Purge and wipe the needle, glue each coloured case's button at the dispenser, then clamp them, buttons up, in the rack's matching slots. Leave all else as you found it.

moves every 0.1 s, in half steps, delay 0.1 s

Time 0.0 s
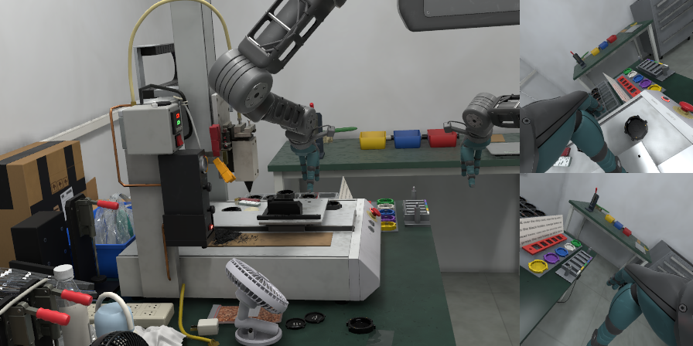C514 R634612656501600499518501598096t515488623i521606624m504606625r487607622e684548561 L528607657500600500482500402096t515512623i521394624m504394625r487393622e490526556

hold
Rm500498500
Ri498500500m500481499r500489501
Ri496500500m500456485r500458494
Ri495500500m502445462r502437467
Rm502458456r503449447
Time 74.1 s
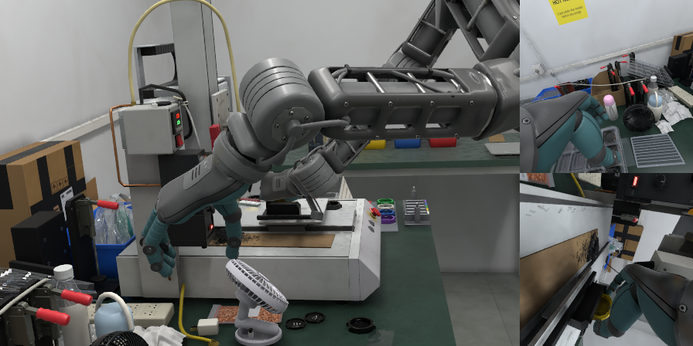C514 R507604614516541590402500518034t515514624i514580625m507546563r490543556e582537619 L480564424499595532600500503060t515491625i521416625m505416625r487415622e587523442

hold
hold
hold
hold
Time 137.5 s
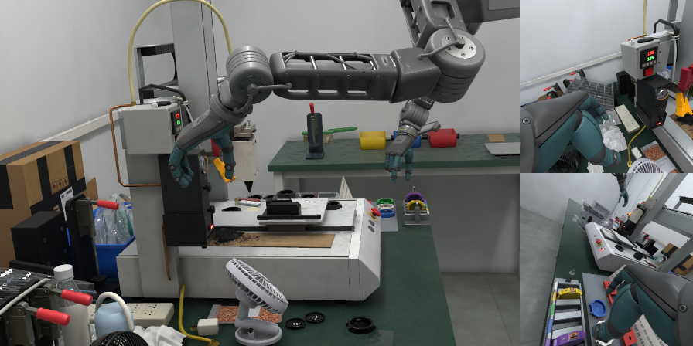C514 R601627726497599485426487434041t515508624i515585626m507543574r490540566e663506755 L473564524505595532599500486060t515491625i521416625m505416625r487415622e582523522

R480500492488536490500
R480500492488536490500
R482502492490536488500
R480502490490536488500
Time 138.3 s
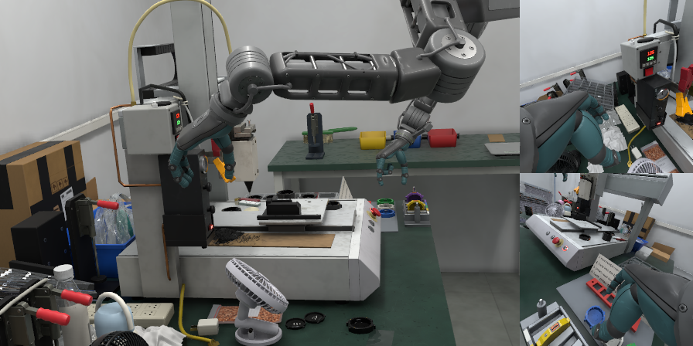C514 R593628722500595469402494482041t515508624i515585626m507543574r490540566e664510753 L473564524505595532599500486060t515491625i521416625m505416625r487415622e582523522

R486522492490534490500
R486532492490534492500
R488550496488530496500
R494566498490528498500
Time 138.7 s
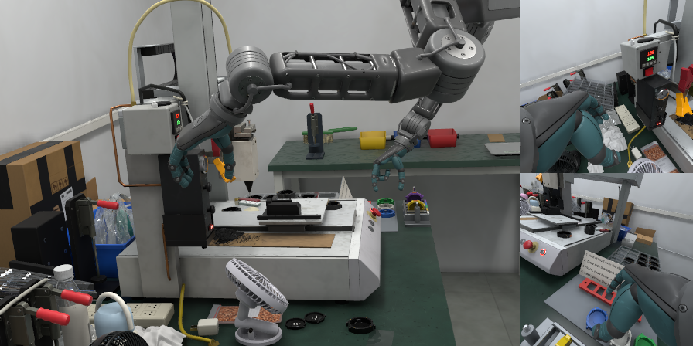C514 R590635720497592462400499506041t515508624i515585626m507543574r490540566e665518748 L473564524505595532599500486060t515491625i521416625m505416625r487415622e582523522

R496562498492522500500
R498544498496514500500
R498522502498508500500
hold
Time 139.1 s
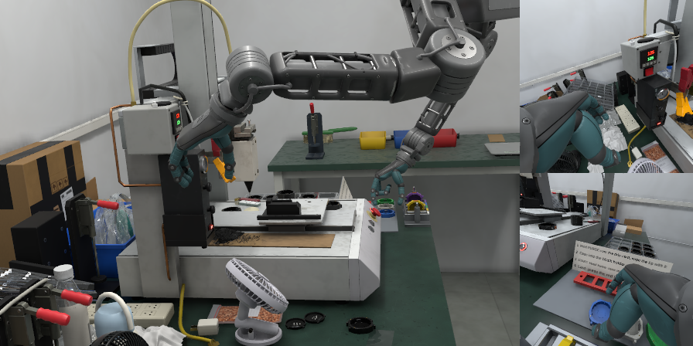C514 R589644720492591458401500517041t515508624i515585626m507543574r490540566e664526741 L473564524505595532599500486060t515491625i521416625m505416625r487415622e582523522

hold
hold
hold
R498510502500498500500t500504500i500499500
R498520504502496500500t500507500i500495500m500500498r500500498
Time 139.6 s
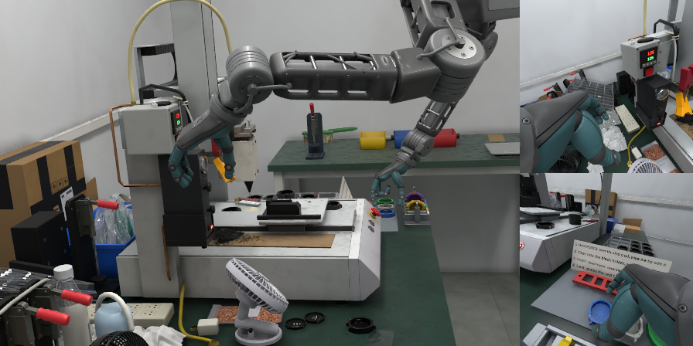C514 R590645720492591458402500517041t515508624i515585626m507543574r490540566e664527740 L473564524505595532599500486060t515491625i521416625m505416625r487415622e582523522

R496526504t500503500i500499500m499500500r500500501
R498528504500498498500t500505500i500495500m500500498r500500499
R498524502t500497500i500501500m500500501r500500501
R498516502r500500501
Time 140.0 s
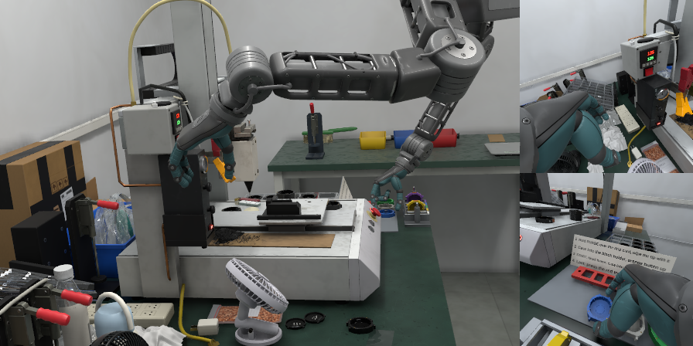C514 R589650721494591458401500515034t515513624i515582626m506543573r490540565e659530738 L473564524505595532599500486060t515491625i521416625m505416625r487415622e582523522

hold
hold
hold
Rt500506500i499496500
hold
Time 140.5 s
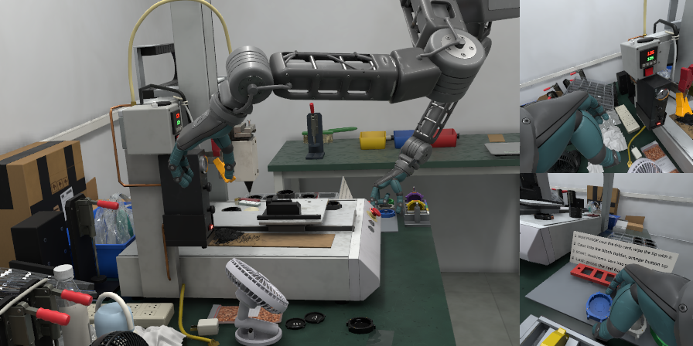C514 R589651721494591458401500515038t515510624i515583626m506543574r490540566e659530737 L473564524505595532599500486060t515491625i521416625m505416625r487415622e582523522

Ri500496500
Rt500501500i500498500
Rt501505500i501494500m500500499r500500498
Rt501510499i501489499m500500497r500500497
Rt501511499i501488499
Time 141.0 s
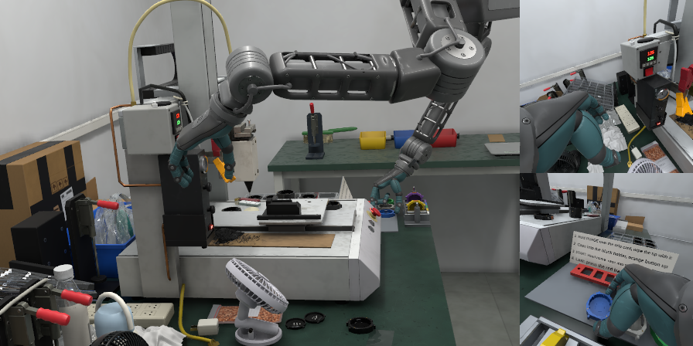C514 R589651721493591458401500515033t515514624i516582626m506543573r490540565e659530737 L473564524505595532599500486060t515491625i521416625m505416625r487415622e582523522

R502490498t500511499i500487499m500500497r500500497
R502476498502500500500m500500497r500500497
R498450502510500498500t500511499m500500497
R496430502518502496500m500500497r500500497
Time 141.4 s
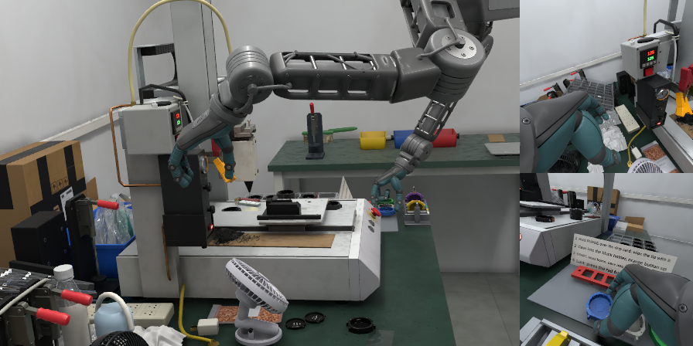C514 R589646721494592461401500515033t515514624i515581626m506543569r490540561e663527740 L473564524505595532599500486060t515491625i521416625m505416625r487415622e582523522

R494410502528504496500
R494404502534504496500m500500497r500501497
R490402506538504494500
R484404512538504494500m500500497r500501498
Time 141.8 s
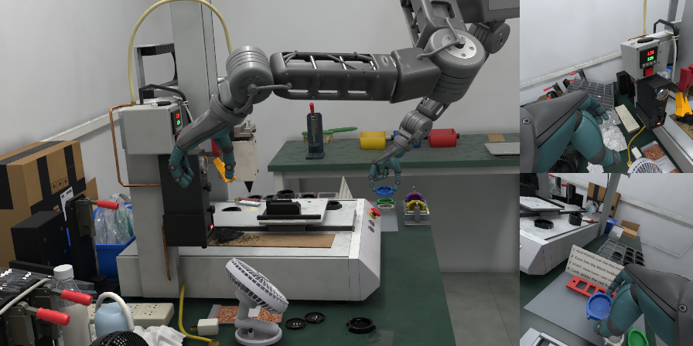C514 R588628722497598483402501518033t515514624i515581626m506543565r490541558e677519743 L473564524505595532599500486060t515491625i521416625m505416625r487415622e581523522

R480410516538506494500
R478418522538506492500
R472424526540506492500m500501499r500501499
R466428532540504492500
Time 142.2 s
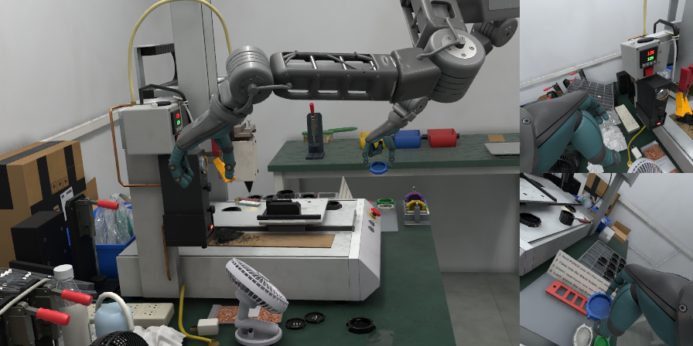C514 R583610728503599510403501522033t515514624i515581626m506544563r490542557e680515745 L473564524505595532599500486060t515491625i521416625m505416625r487415622e582523522

R466430532538504490500
R466430534538506490500e468506508
R466432536538506490500e464510506
R466436534538506492500e462512504
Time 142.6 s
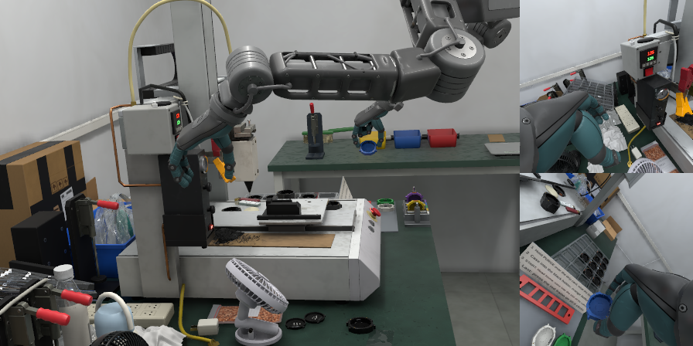C514 R577596736510593536403501526033t515514624i515581626m506544563r490542556e674517746 L473564524505595532599500486060t515491625i521416625m505416625r487415622e582523522

R474448526530504494500
R482464518520502496500
R492484510510502496500
R498494502504500498500
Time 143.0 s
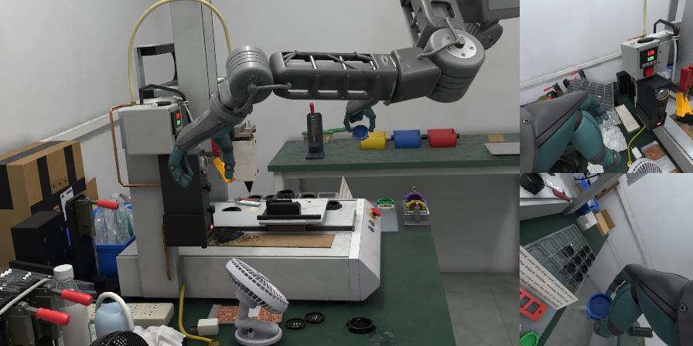C514 R573587741515586549404500528033t515514624i515581626m506544563r490542556e669518746 L473564524505595532599500486060t515491625i521416625m505416625r487415622e582523522

R500500498
hold
hold
hold
B499502501
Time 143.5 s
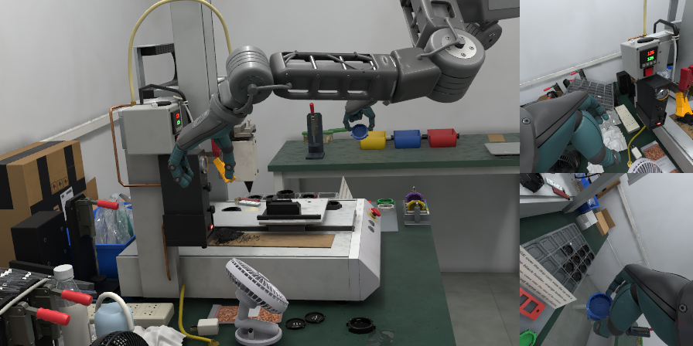C514 R573587741515585550404500528033t515514624i515581626m506544563r490542556e669518746 L473564524505595532599500486060t515491625i521416625m505416625r487415622e582523522

B495510504
B490521508
B484532512
B480542516
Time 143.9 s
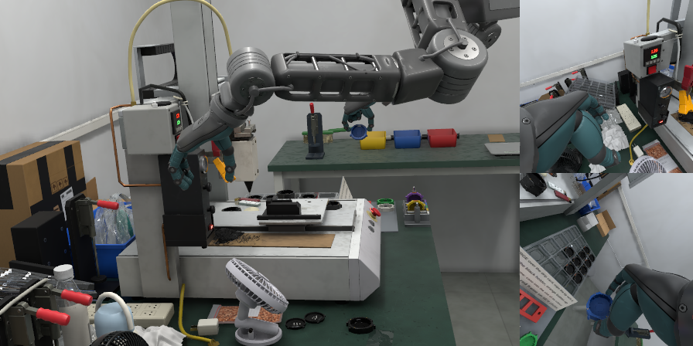C514 R570587735514586550404501526033t515514624i515581626m506544563r490542556e665518739 L474564516504595532599500487060t515491625i521416625m505416625r487415622e582523514

B477550519
B474557521
B473562522
B473564523
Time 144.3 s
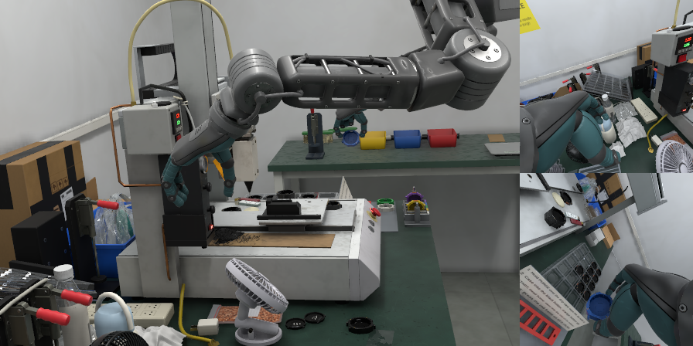C514 R560587709511586551402501521033t515514624i515581626m506544563r490542556e654518717 L476564485503595532600500492060t515491625i521416625m505416625r487415622e584523487

B474564524
Rt499512498i502488498m500501500r500501500 B477561523
R500500502 B480557521
B483550518
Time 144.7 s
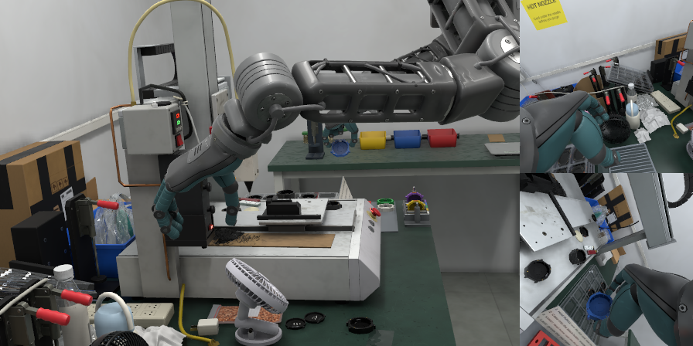C514 R548587677508586551401501515033t514514624i515580625m506545563r490543556e641518693 L479563448501595532600500499060t515491625i521416625m505416625r487415622e586523459

B486541515
B490530511
Rt502512499 B494519507
hold
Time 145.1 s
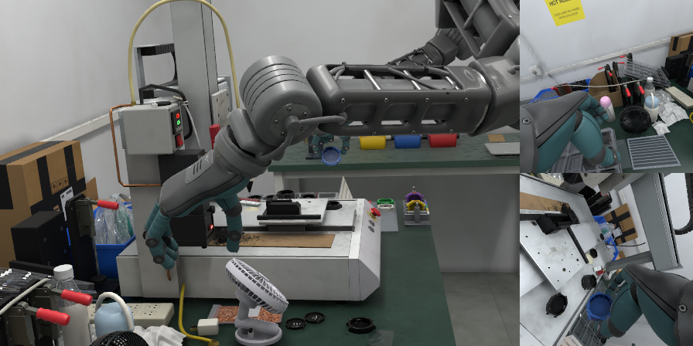C514 R541587658506586551401501511033t513514624i516580625m506545563r490543556e634518679 L481563426499595532600500503060t515491625i521416625m505416625r487415622e587523444

hold
hold
hold
hold
